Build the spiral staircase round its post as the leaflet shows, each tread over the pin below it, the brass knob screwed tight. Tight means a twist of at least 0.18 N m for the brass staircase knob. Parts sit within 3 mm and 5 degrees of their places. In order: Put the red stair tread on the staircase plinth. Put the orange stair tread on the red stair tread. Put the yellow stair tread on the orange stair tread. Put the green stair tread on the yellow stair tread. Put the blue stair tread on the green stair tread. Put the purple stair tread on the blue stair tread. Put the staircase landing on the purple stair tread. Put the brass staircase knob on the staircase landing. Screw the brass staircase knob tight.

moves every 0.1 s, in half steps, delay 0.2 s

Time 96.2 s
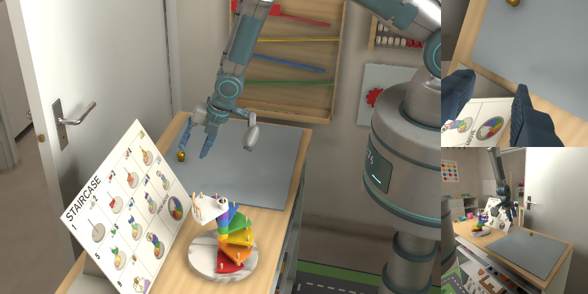C534 R484732581474596508595527485046e543588565

R472540594494504477500
R472540590495504484500
R477534578497504490500
R483526559500502496500
R489514533502502500500
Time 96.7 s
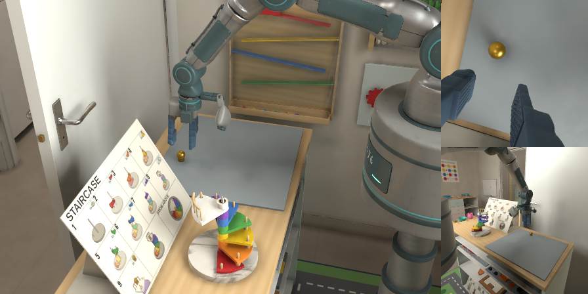C534 R477741606498600500597502478046e540611577

R497506512
hold
hold
hold
hold
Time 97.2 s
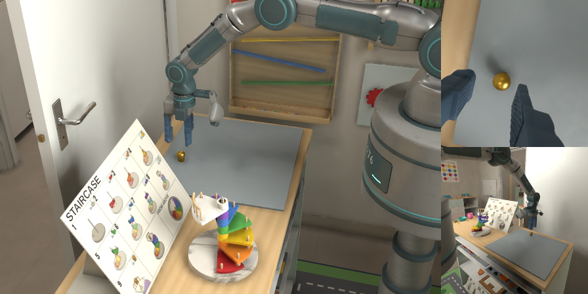C534 R474745615500600500597500476046e540622581

R500500498
hold
hold
R502502496500500500497
R502520496
R500538496500500500493
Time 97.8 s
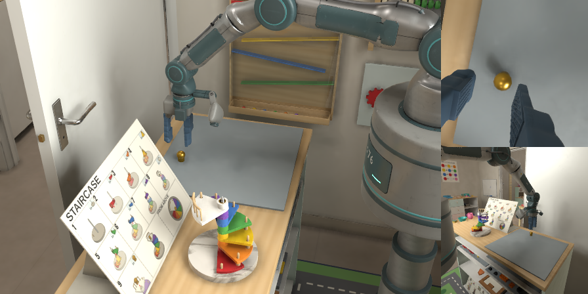C534 R474745615500600500597500476046e540622581

R498548496
R496548498
R498542498
R500530498
R502516498
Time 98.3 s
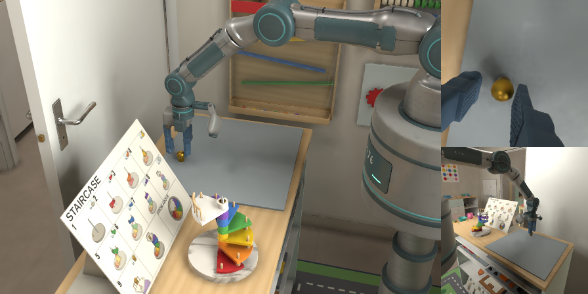C534 R473756614501600500597499476039e540632580

R502504500500500500497
R502500500
R502500498500500500461
R502500498
hold
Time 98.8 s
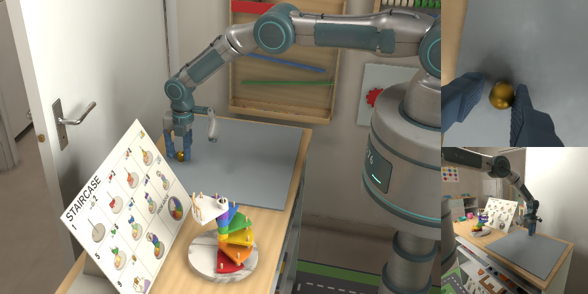C534 R473759614501600500597499476027e540637580

hold
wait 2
R502478498
R502452494502498502500
R508428479500490500500
R516420457500480500500
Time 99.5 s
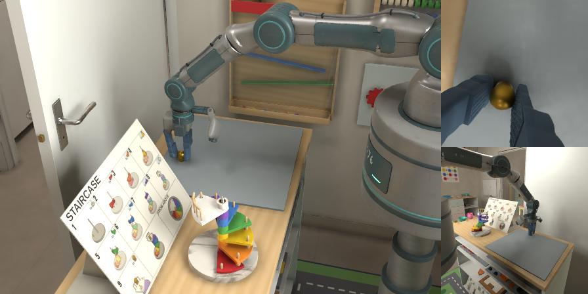C534 R473757614501600500597499476027e540635580

R522428428500466500500
R528442402500454498500
R531452390498448498500
R533454388498446498500
R535454389498446498500
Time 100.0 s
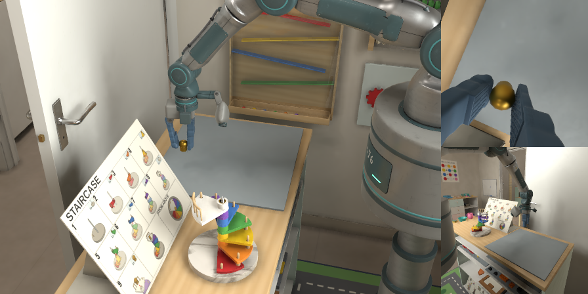C534 R477739600499600501600501501027e539607573

R533454388500446498500
R531454388500446498500
R534456386498446498500
R534456386498446498500
R533456388498446500500
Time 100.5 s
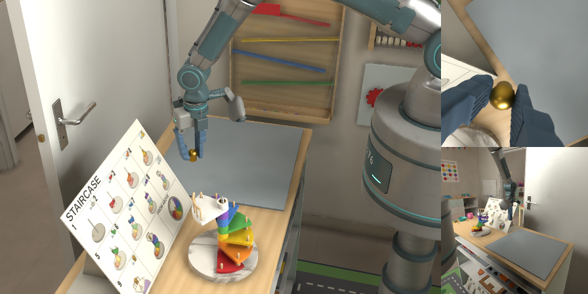C534 R485726570500600501587500549027e541586556

R533454388498446500500
R531456388498446498500
R531456388500446498500
R531456390500446500500
R531458396498450500500
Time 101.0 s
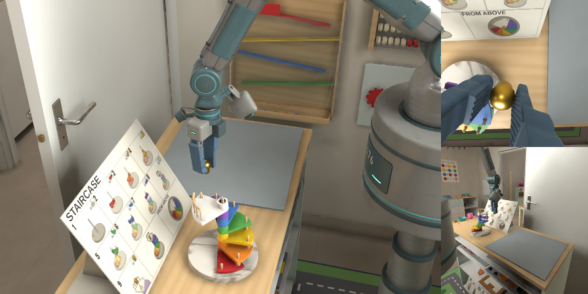C534 R495713537500600500547500588027e549569534

R526466408498456498500
R518482433498466498500
R511498459498478500500
R508504481
hold
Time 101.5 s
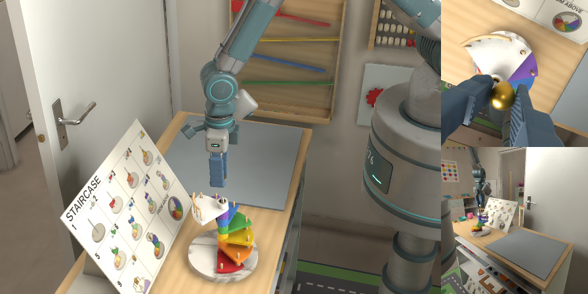C534 R501704515500600501511499599027e555563523

hold
hold
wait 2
R502502502
hold
hold
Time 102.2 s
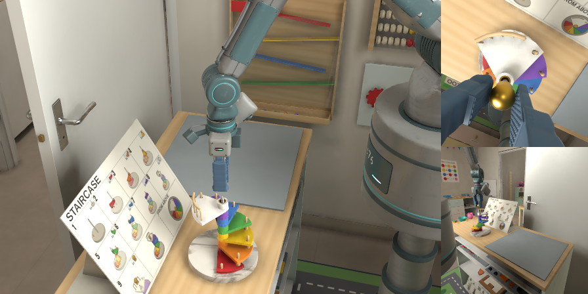C534 R502705512500600500507500600027e555563521

hold
R506514499
R508528499
R506530499
R504524500
R502520500
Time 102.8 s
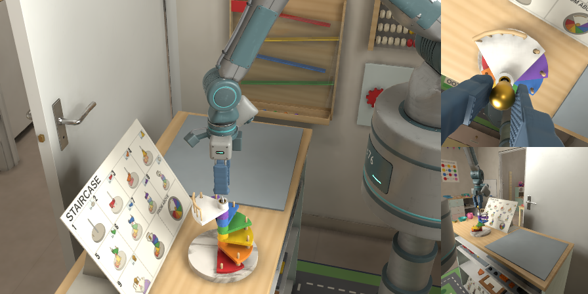C534 R502708512500600500508500600027e553564521

R502516500
R502510500
hold
hold
R508504501500548500500
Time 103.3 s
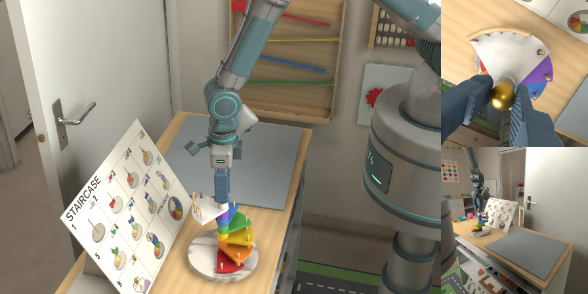C534 R502713512500600500507500600027e551568520

R514506499500598500500
R514506495500618500500
R513506493500618500500
R511506491498618500500
R507506491498618500500
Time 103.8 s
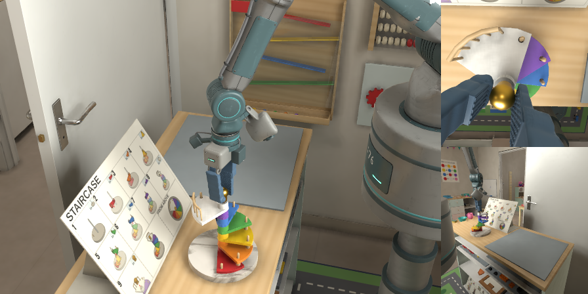C534 R504713511500600500561500579027e552567520

R505506490498618500500
R501506490498618500500
R499506490498618500500
R495506492500618500500
R493506493500618500500
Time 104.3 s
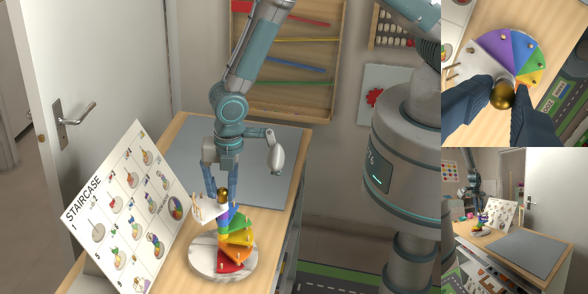C534 R505713508500600500598500481027e552567518

R490508495500620502500
R488508499500620502500
R488506503500618502500
R488506505500618502500
R489506509500618502500
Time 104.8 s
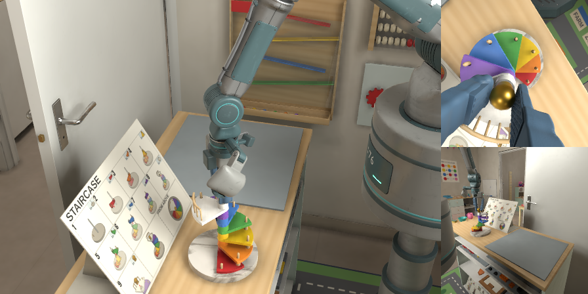C534 R503713505501600500515500401027e551569516

R489508511502618502500
R493508513502618502500
R495508516502618502500
R497508518502618500500
R501508518502618500500
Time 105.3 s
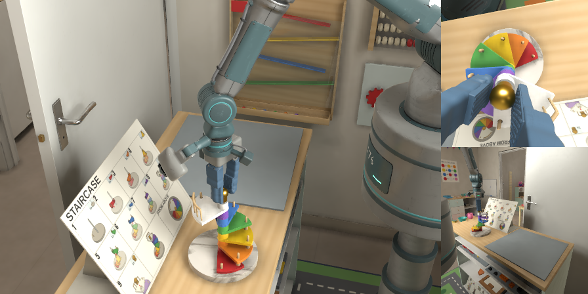C534 R500713506500600499425500434027e550569517

R502508518502618500500
R507508517502618500500
R509508517502618500500
R513508515502618498500
R513508511502610498500
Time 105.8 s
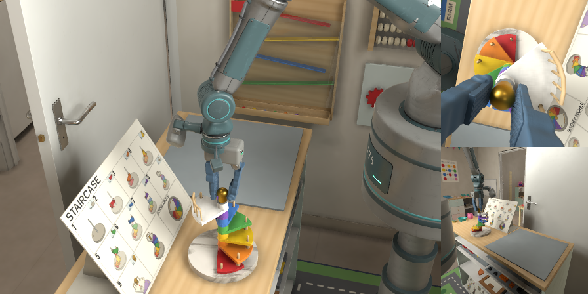C534 R499713510500600499407500538027e550569520

R509506507502568498500
R506506504502524498500
hold
hold
R504508502502500500518
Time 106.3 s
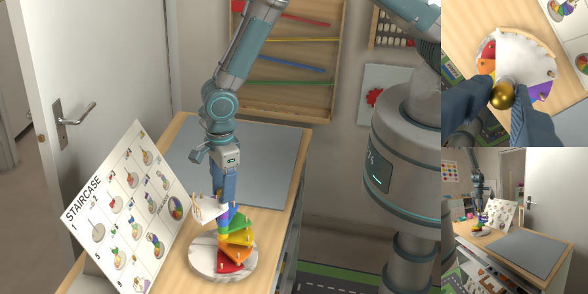C534 R501713511500600499458500591027e550569520

hold
hold
hold
R502500502500496500500
R496496506500476500500
R489496507500450500500
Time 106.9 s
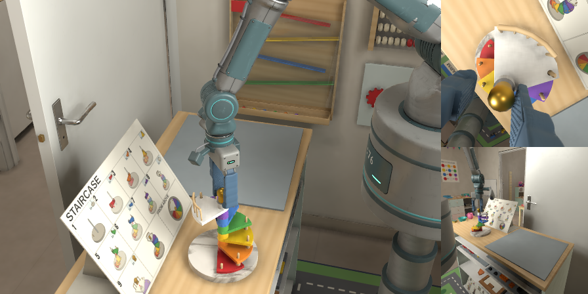C534 R501714512500600500458500591045e550569520

R488498499500418500500
R489500491500396500500
R491500483498386500500
R496502482498382500500
R500502480498382502500
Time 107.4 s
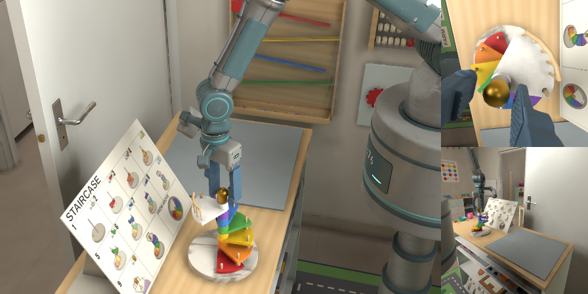C534 R498713512500600500415500553045e549570520

R504500480498384502500
R507500483500384500500
R513502485500382500500
R517502485498382500500
R519500490498384500500
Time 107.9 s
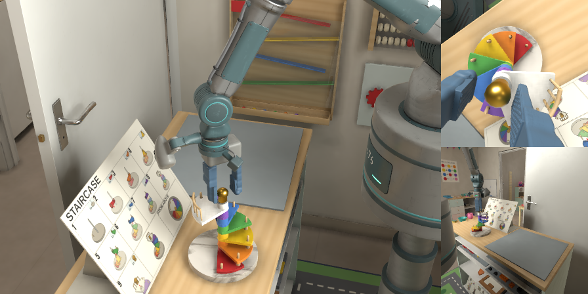C534 R498713506500600500415501447045e550570517

R520500496498384500500
R522500500498384500500
R522500502500384500500
R522502506500382498500
R519502512500382498500
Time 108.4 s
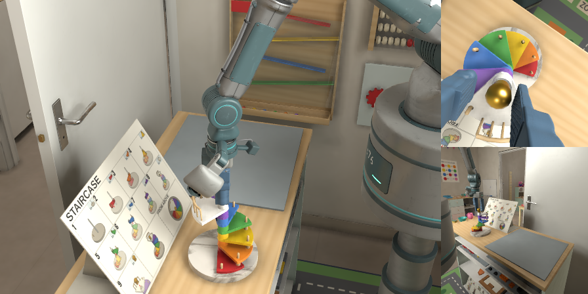C534 R502713504500600500510500400045e551568516

R515502515498384500500
R513500517498384500500
R510500521500384498500
R504500520500382500500
R498502520500382500500
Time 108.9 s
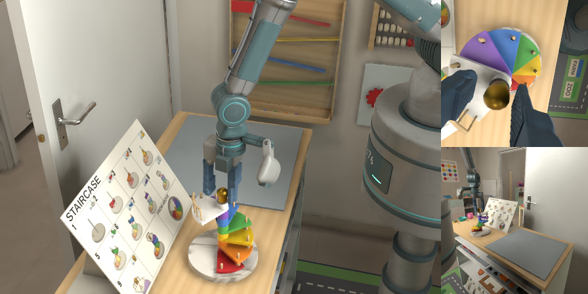C534 R507713507500600499594500465045e553567517

R494502520500384500500
R493502517502384500500
R489500515502382500500
R487500509500386500500
R488502501500408500500
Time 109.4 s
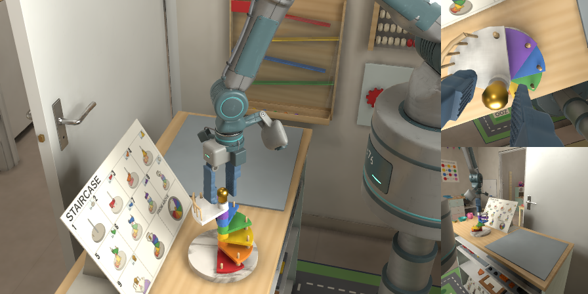C534 R506713512500600500573500568045e552567520

R491502493500434500460
R495500494500466500460
R500500498500490502460
R502502500500500502460
hold
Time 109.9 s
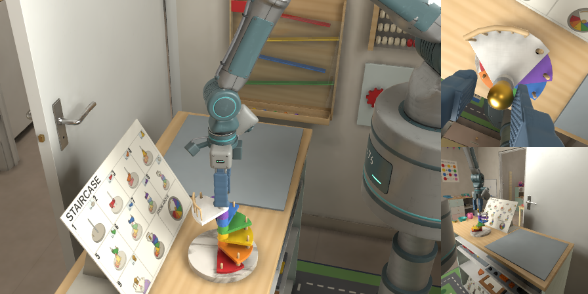C534 R502713512501600500507500600040e551568521

hold
hold
hold
R510504501500550500500
R514506497500600500500
R514506495500618500500
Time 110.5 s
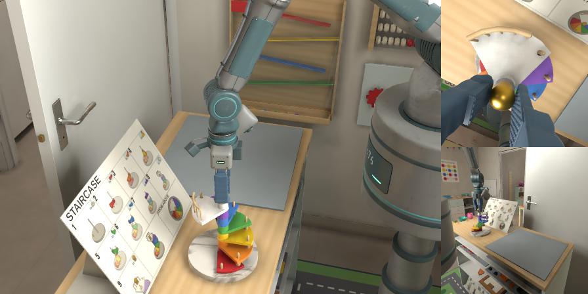C534 R502713512500600500507500600027e551568520

R513506493500618500500
R511506491500618500500
R507506491498618500500
R505506488498620500500
R501506488498620500500
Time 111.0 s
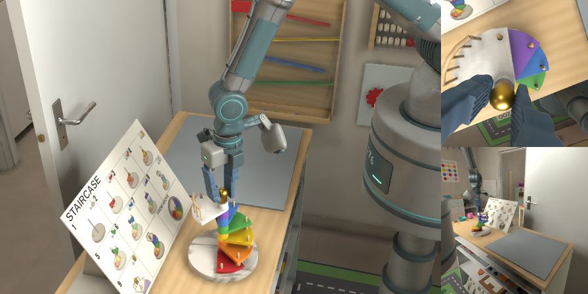C534 R505713510499600501589500546027e552567519

R499506490498618500500
R495506492498618500500
R493506493498620502500
R490506495500620502500
R488506499500620502500
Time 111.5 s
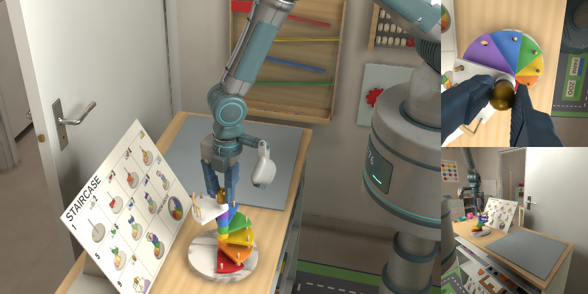C534 R505713506501600501581500441027e552568517

R488506501500620502500
R488506505500618502500
R487506509502618502500
R489506511502620502500
R491506513502620502500
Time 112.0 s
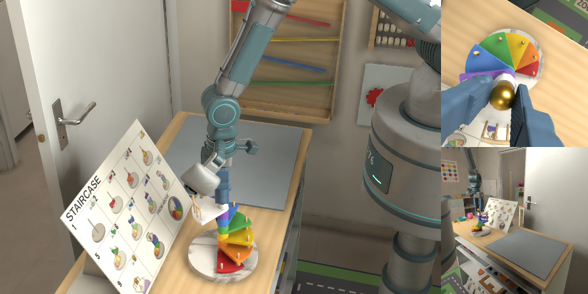C534 R502713505501600499483500401027e551569516

R495506516502618500500
R497506518502618500500
R501506518502618500500
R502506518502618500500
R506506519504620500500
